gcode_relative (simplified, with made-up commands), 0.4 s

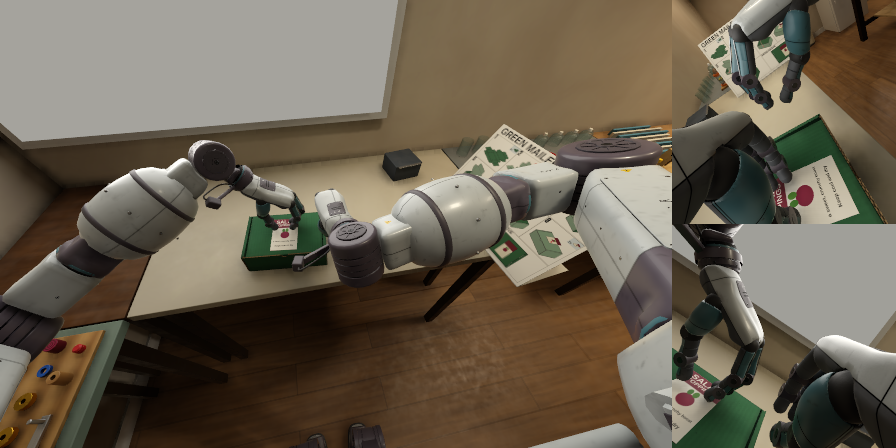R 570 -56 160, 45 1 -89, 89 1 45, 11, tips 21 42 153, 30 74 154, 6 74 154. L 623 66 108, 0 0 -100, -3 100 0, 30, tips 21 -33 153, 30 -83 155, 6 -83 155. Base. Head -10 50. Camera 177 -13 617, 63 -11 -77, -17 -98 0

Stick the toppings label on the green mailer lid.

T1 G91 G1 X0.0 Y0.0 Z0.0 A0.0 B0.0 C0.0 S11.6
T2 G91 G1 X-9.0 Y0.7 Z-14.4 A0.0 B0.0 C0.0 S30.4
M100 (base) -0.3 0.0 0.0
